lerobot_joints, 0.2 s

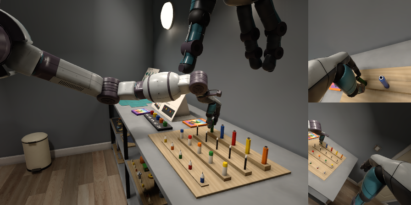R joints 43 108 -3 130 88 -61 43, 546 -408 406, 0 0 -100, 100 0 0, 119, tips 21 -14 152, 30 130 154, 6 130 155. L joints 84 19 -56 71 19 -84 66, 942 112 76, 2 2 -100, -89 -45 -2, 15, tips 21 -33 153, 23 -83 155, 9 -54 93. Torso joints 461. Base. Camera 323 -657 415, 36 90 -23, 93 -37 -2
{"right_j1.pos": 42.6, "right_j2.pos": 108.3, "right_j3.pos": -3.5, "right_j4.pos": 130.2, "right_j5.pos": 88.3, "right_j6.pos": -60.8, "right_j7.pos": 43.3, "right_grip.pos": 100, "right_thumb_x.pos": 21.3, "right_thumb_y.pos": -13.5, "right_thumb_z.pos": 151.9, "right_index_x.pos": 30.0, "right_index_y.pos": 129.6, "right_index_z.pos": 153.6, "right_middle_x.pos": 5.7, "right_middle_y.pos": 130.3, "right_middle_z.pos": 154.5, "left_j1.pos": 84.1, "left_j2.pos": 19.0, "left_j3.pos": -56.3, "left_j4.pos": 71.5, "left_j5.pos": 19.5, "left_j6.pos": -84.1, "left_j7.pos": 66.2, "left_grip.pos": 13, "left_thumb_x.pos": 21.3, "left_thumb_y.pos": -32.8, "left_thumb_z.pos": 153.4, "left_index_x.pos": 23.1, "left_index_y.pos": -82.7, "left_index_z.pos": 155.0, "left_middle_x.pos": 8.7, "left_middle_y.pos": -54.5, "left_middle_z.pos": 92.9, "t1.pos": 461.0, "forward.pos": 0.0, "left.pos": 0.0, "turn_left.pos": 0.0}

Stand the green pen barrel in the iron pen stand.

{"right_j1.pos": 42.6, "right_j2.pos": 108.3, "right_j3.pos": -3.4, "right_j4.pos": 130.2, "right_j5.pos": 88.3, "right_j6.pos": -60.8, "right_j7.pos": 43.3, "right_grip.pos": 100, "right_thumb_x.pos": 21.2, "right_thumb_y.pos": -13.5, "right_thumb_z.pos": 151.9, "right_index_x.pos": 30.0, "right_index_y.pos": 129.5, "right_index_z.pos": 153.6, "right_middle_x.pos": 5.7, "right_middle_y.pos": 130.2, "right_middle_z.pos": 154.5, "left_j1.pos": 84.1, "left_j2.pos": 19.1, "left_j3.pos": -56.3, "left_j4.pos": 71.5, "left_j5.pos": 19.5, "left_j6.pos": -84.1, "left_j7.pos": 66.2, "left_grip.pos": 9, "left_thumb_x.pos": 21.3, "left_thumb_y.pos": -37.8, "left_thumb_z.pos": 153.4, "left_index_x.pos": 23.1, "left_index_y.pos": -78.7, "left_index_z.pos": 155.0, "left_middle_x.pos": 8.7, "left_middle_y.pos": -54.4, "left_middle_z.pos": 92.9, "t1.pos": 461.0, "forward.pos": 0.1, "left.pos": 0.2, "turn_left.pos": 0.0}
